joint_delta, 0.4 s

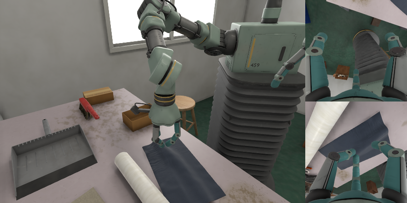R joints -52 134 24 93 -80 66 34, 500 -406 100, 0 0 -100, -87 49 0, 32, tips 0 -10 146, 44 25 147, -10 6 147. L joints 116 8 -90 86 -104 117 -50, 452 -29 301, 0 0 -100, 0 -100 0, 142, tips 0 82 147, 71 -41 147, -71 -41 147. Torso joints 291. Camera 940 -355 480, -87 -17 -46, -18 98 -2

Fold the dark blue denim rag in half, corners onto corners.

R443534527487508459546499t500500500i500500500m501499499 L500500500499500500499500
